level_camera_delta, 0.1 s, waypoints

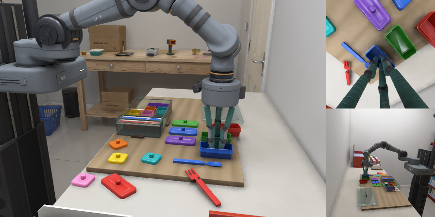R 154 362 708, 0 100 0, 17 0 98, 17. Base. Camera 409, 0 33 95, 100 0 0

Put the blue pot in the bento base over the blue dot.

R500500500500501501500
